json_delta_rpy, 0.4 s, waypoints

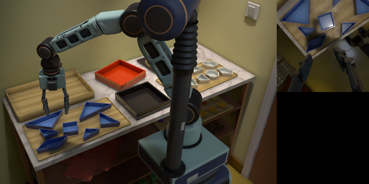R 400 370 1034, 1 4 -100, -36 -93 -4, 63. Base. Camera -622 629 1830, 69 -44 -58, -54 -84 1

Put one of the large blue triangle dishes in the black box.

{"arm": {"position": {"x": 117.1, "y": -18.0, "z": -90.3}, "rotation": {"roll": 1.9, "pitch": -1.1, "yaw": -16.8}, "grip": 0.10}, "base": {"forward": -0.1, "left": -0.1, "turn_left": 0.0}}
